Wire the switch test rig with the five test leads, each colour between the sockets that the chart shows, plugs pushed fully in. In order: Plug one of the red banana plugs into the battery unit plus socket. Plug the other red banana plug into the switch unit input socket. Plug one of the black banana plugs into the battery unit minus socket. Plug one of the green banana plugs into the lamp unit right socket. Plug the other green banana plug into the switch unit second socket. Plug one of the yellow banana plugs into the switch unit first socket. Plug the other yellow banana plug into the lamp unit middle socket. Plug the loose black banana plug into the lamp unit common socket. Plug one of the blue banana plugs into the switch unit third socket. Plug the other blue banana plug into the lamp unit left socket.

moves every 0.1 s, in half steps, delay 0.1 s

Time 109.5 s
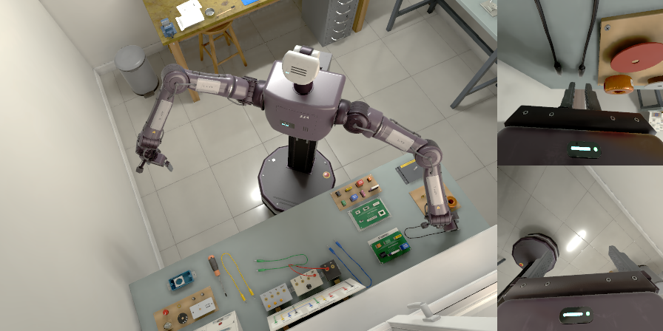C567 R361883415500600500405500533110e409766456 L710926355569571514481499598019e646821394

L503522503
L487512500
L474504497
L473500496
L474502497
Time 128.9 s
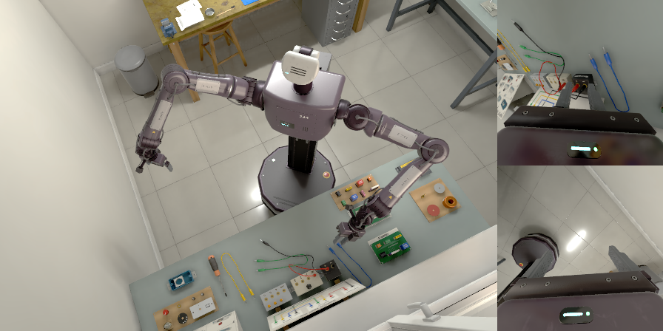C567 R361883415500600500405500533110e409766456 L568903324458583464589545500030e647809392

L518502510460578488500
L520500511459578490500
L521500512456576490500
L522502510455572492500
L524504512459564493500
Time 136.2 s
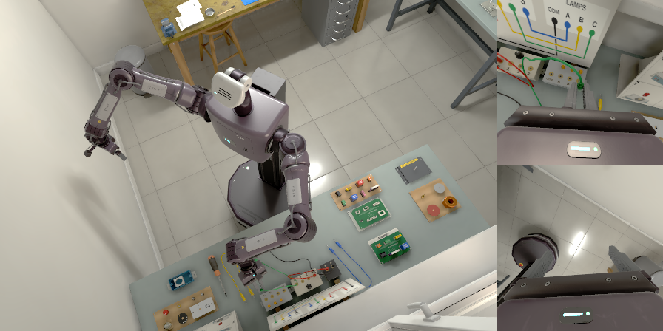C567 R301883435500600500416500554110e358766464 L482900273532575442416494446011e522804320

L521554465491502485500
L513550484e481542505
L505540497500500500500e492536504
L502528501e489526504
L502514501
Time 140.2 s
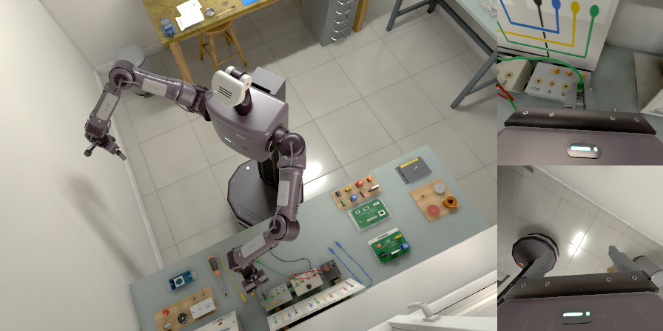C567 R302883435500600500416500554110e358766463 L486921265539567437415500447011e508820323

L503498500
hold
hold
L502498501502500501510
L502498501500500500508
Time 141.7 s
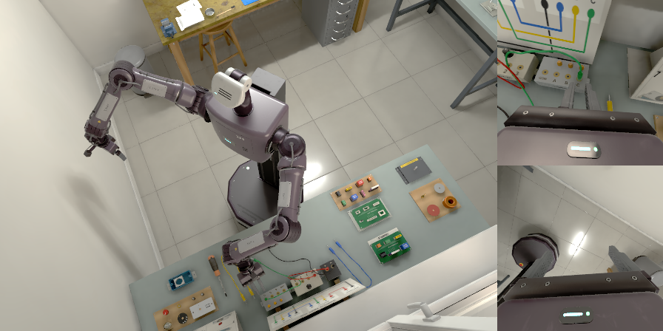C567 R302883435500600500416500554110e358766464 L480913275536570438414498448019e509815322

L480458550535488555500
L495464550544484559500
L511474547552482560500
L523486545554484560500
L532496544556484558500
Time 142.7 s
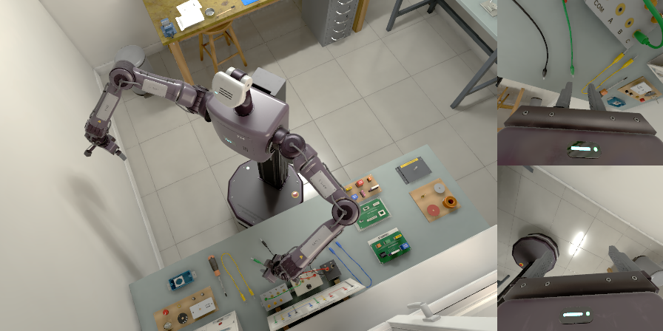C567 R302883435500600500416500554110e358766463 L486907300451585519450490414030e563809335

L505548519531494525500
L499542514517498514500
L498528509
L499512504
hold
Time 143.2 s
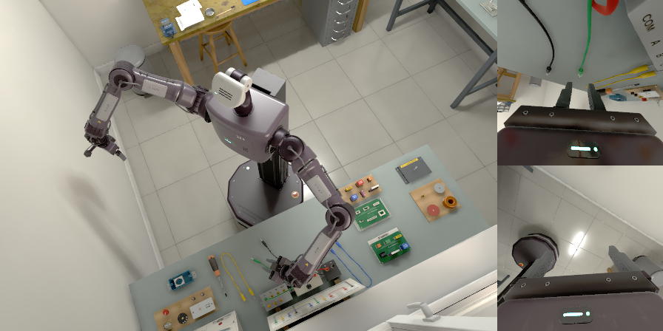C567 R302883434500600500416500554110e358766463 L486917303437571533454500411030e559817334

hold
hold
L485508509500500500496
L468518518
L454532525
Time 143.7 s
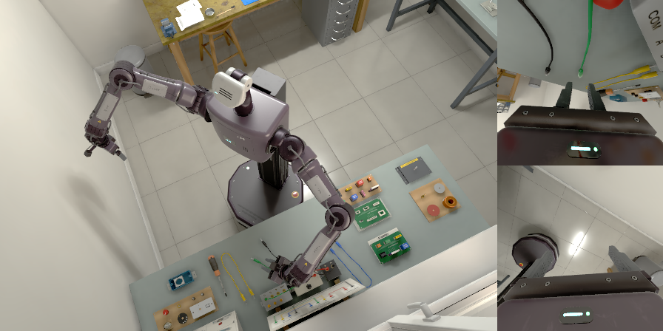C567 R302883434500600500416500554110e358766463 L484919304437571533454500411029e559817334

L453544526
L466544519
L484536510
L496528505
L500520503
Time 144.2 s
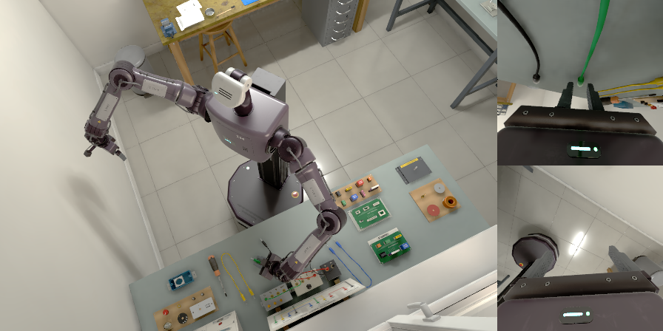C567 R302883434500600500416500554110e358766463 L475930309438571533454500411026e552824332

L502510501
hold
hold
L502502501500500500474
hold
hold
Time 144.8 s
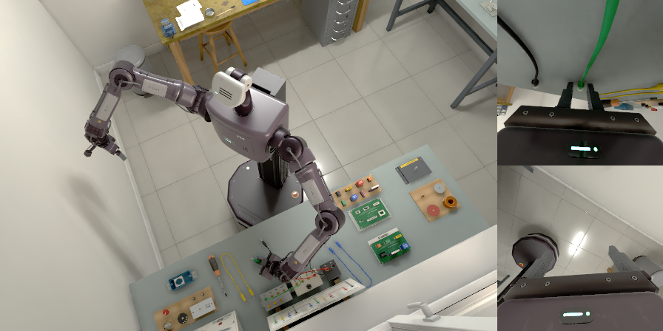C567 R302883435500600500416500554110e358766463 L475931309437570533454500411026e551826332

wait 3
L502502501
hold
hold
L502484501
L503462500
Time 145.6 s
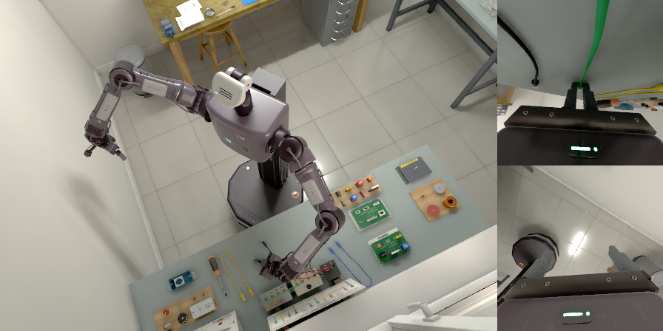C567 R302883435500600500416500554110e358766463 L475931309437570533454500411011e551826332

L506436499495500496500
L512420502489502491500e538444507
L520406498480506481500
L529402496469508472500
L541406494461510466500
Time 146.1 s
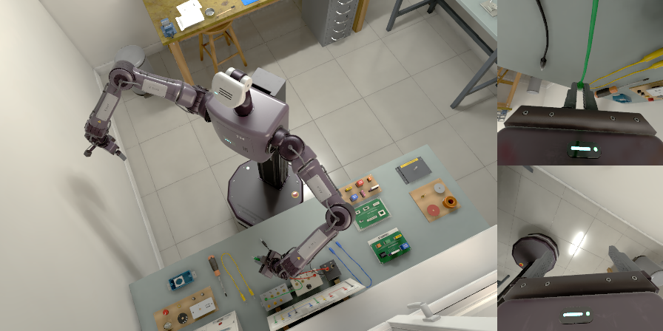C567 R302883435500600500416500554110e358766463 L477914308443578527452496412011e561814334

L553416492455512463500
L570434487452512461500
L582450484450510460500
L590466481452508458500
L596478477453506457500
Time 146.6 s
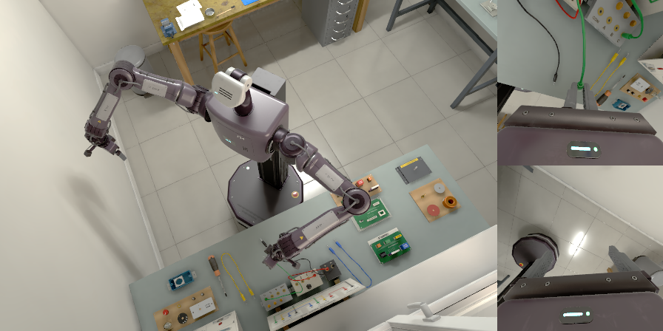C567 R302883435500600500416500554110e358766463 L493894305475596492440478423011e573804344

L598484471454506455500
L599486464457504455500
L595490453461502453500
L586498441465500451500
L567520433474500450500
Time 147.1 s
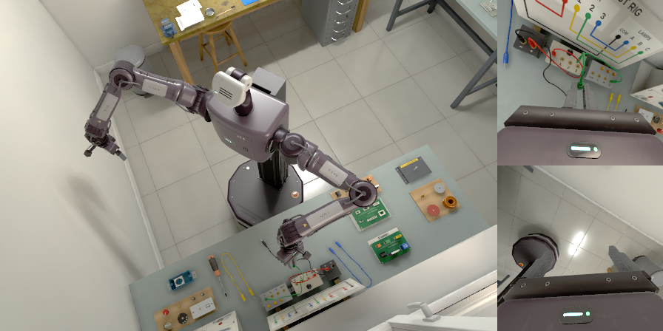C567 R302883435500600500416500554110e358766463 L518889296512588454427476436011e578804349

L545544436484500451500e418518420
L524570458493496458500
L510586482498492470500
L502582504501494483500
L497562513
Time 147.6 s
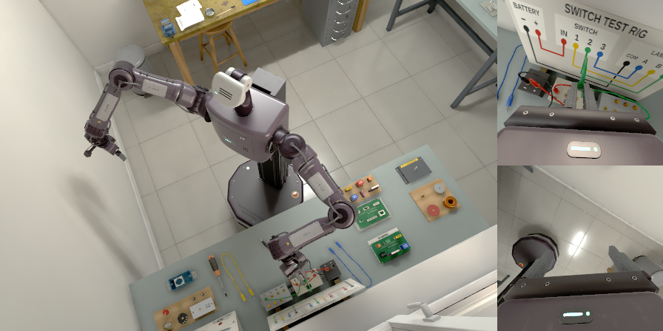C567 R302883434500600500416500554110e358766463 L528903283545570444423498436011e558811332

L497542516
L499530514
L499516507
hold
hold
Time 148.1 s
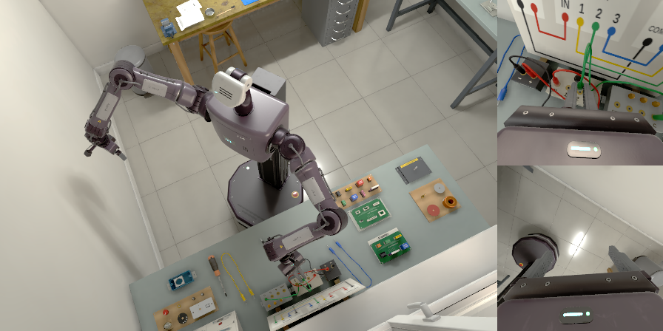C567 R302883435500600500416500554110e358766463 L528914286547568444423500436011e551816329

hold
L503504500502500501500
L503508497502502504500
L503510497
L503510500502500501500
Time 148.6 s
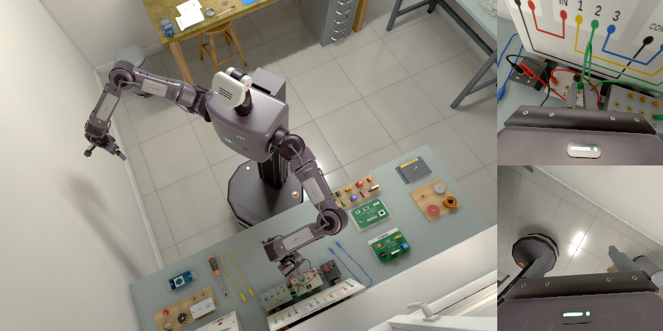C567 R302883435500600500416500554110e358766463 L527915285546569445423500436011e552816329

L502510501
L502510501
L500510503
L502514501
L503510500
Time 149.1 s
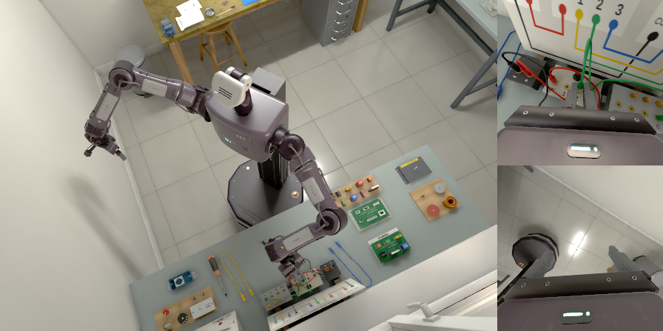C567 R302883435500600500416500554110e358766463 L527917285546570445423500436011e551817329

hold
hold
L502510501498500499500
L502516501497500497500
L502520501
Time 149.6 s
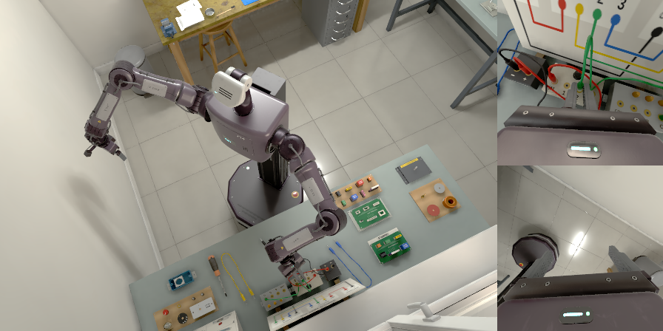C567 R302883435500600500416500554110e358766463 L527919285546569445423500436011e550818329

L502524501
L503528500
L501528498
L501518498
hold
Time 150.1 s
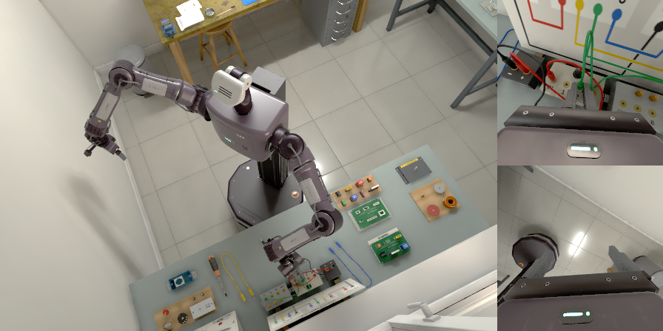C567 R302883435500600500416500553110e358766463 L528921285548567443423500436011e548820328

L503512500
L503504500
L502500501
L500496500
hold
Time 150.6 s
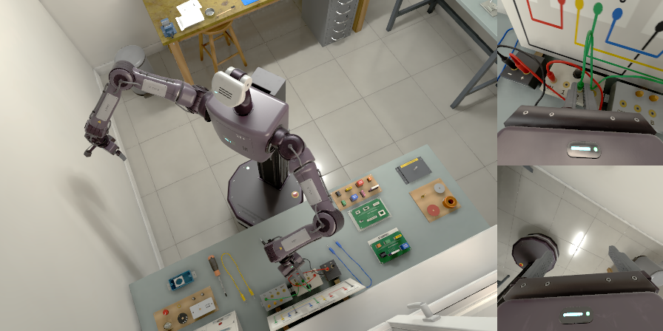C567 R302883434500600500416500554110e358766463 L528921285547568444423501436011e549819329

hold
hold
L500496500499500502510
L500496500499500502508
hold
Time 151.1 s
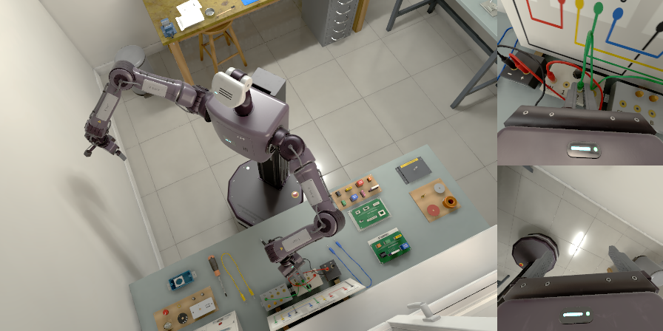C567 R302883434500600500416500554110e358766463 L528921285547569444423500436011e549819329

hold
L501498506
L493490515
L480478528500500500511
L469466542500502503500
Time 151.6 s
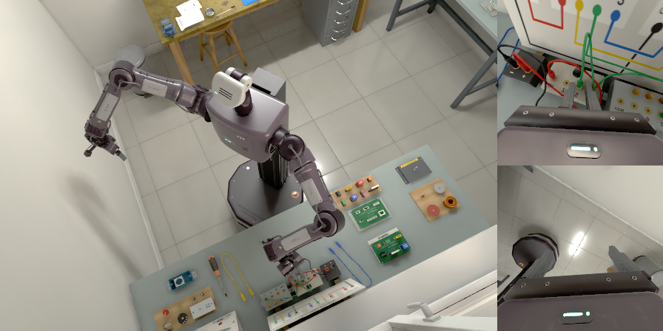C567 R302883435500600500416500554110e358766463 L526919287546569444423500436019e549818329

L460456550500502510500e479480488
L457450550492494529500e499460494
L459450544485482547500
L460462530482472557500
L456476510481462562500
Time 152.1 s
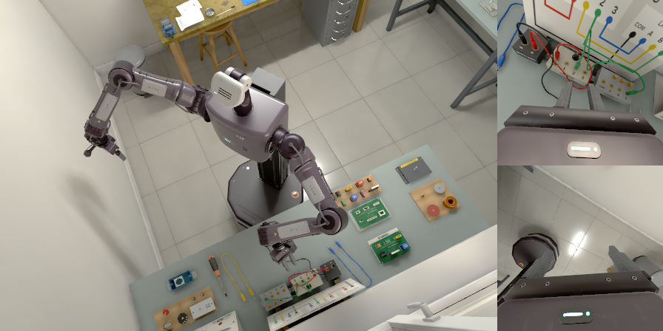C567 R301883435500600500416500554110e358766463 L514907299532575442432475431030e552812329

L450484495484454561500
L446490487488450560500
L446494484490446556500
L449496484493442556500
L450496482494440555500
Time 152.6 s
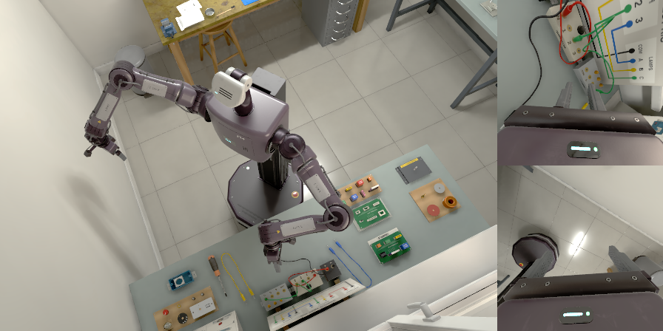C567 R302883434500600500416500554110e358766463 L500904297515580442493442419030e557812331

L451496484496438553500
L454498483495436550500
L455500482496434549500
L458500482498434547500e467510486
L458500482498434547500e467506486
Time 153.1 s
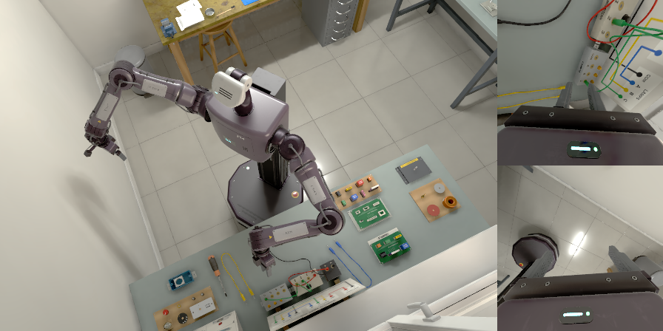C567 R302883435500600500416500554110e358766463 L487903292510584447565454440030e550815329

L460502483499432546500e466512488
L460504483500430544500e461522491
L460508483501428540500
L461512481502428535500
L460518480502428530500
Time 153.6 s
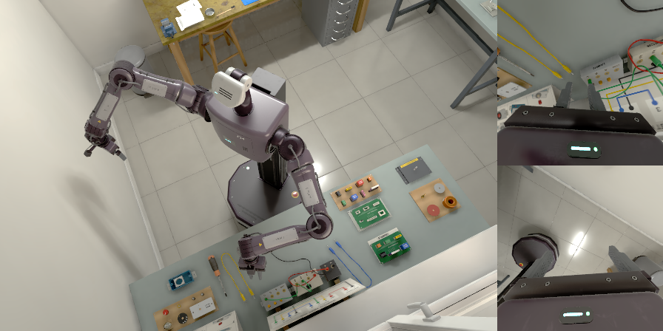C567 R302883435500600500416500554110e358766463 L475905286509588453599488497030e541819326

L458526479501428524500
L462536477501438514500
L471542479503454505500
L486542486503474500500
L499534492503490497500
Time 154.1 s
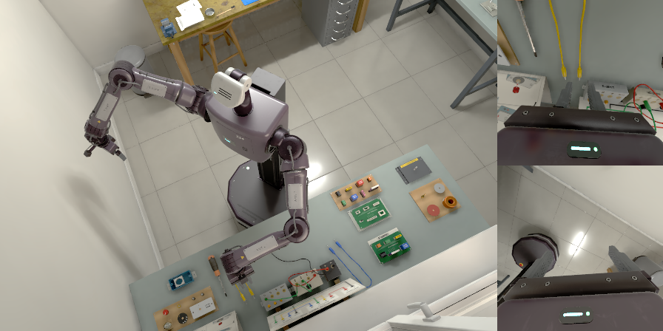C567 R301883434500600500416500554110e358766464 L464914280520591463586502550030e520827325

L507518495501498498500
L504504498
hold
hold
L506508492491500495496
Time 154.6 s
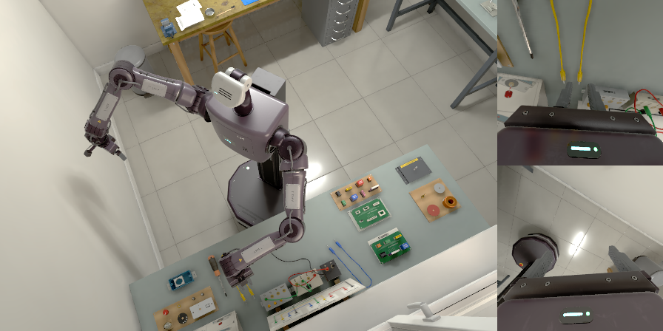C567 R302883435500600500416500554110e358766464 L465918279522591464585500552030e516829325

L512520482480500486500
L515530479468500479500
L514534480461500476500
L513536484468500482500
L509536489482500490500
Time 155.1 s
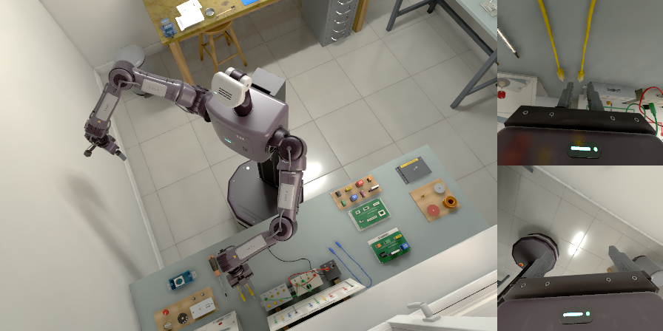C567 R302883435500600500416500554110e358766464 L467925274535575444585499553026e508834328

L507530495
L506524499497502500474
hold
L502504501500500500500
L502502501
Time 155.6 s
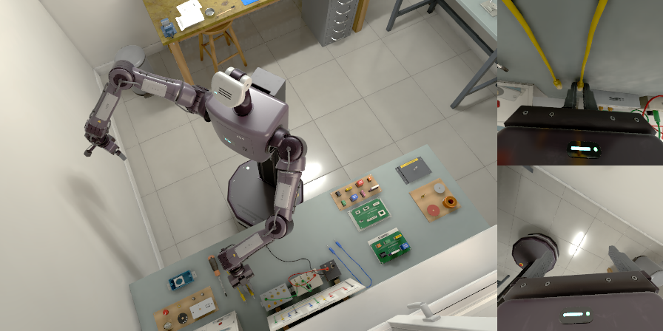C567 R302883435500600500416500554110e358766464 L468931273537571439585500552011e504837331

hold
hold
hold
L503484503
L503464503499500502500
L510442503495496506500
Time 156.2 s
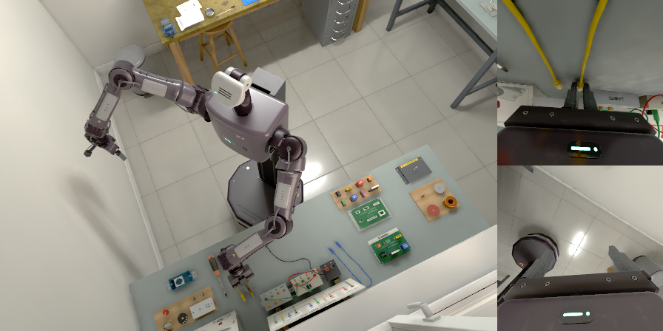C567 R302883435500600500416500554110e358766463 L468930273537571440585500552011e504837330

L518434510492492516500e548472479
L530430514486484533500
L539432519481474546500
L546442522479466555500
L549452525480460559500
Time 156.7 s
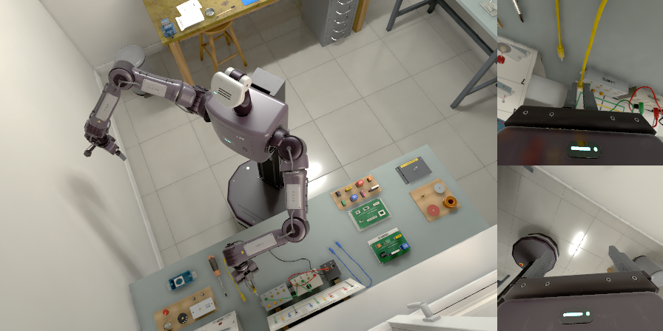C567 R302883435500600500416500554110e358766464 L473913276528572436576525561011e523830326

L551462526480454559500
L554468529482452557500
L556474530486450555500
L556478530487448554500
L556482533487446554500
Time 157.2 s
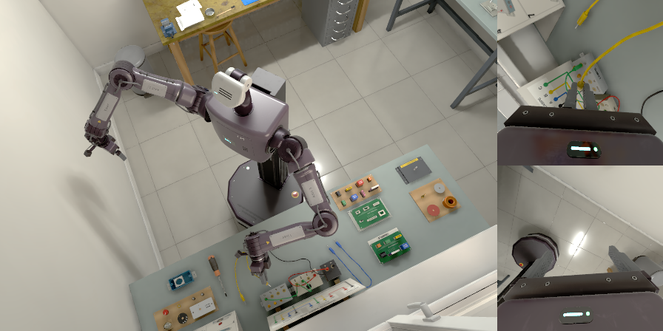C567 R302883435500600500416500554110e358766463 L487903283516572433520564574011e549827331

L556486533488446552500
L557488531490446551500e551474526
L556490530490444551500
L554490529487444551500
L556492530486444548500
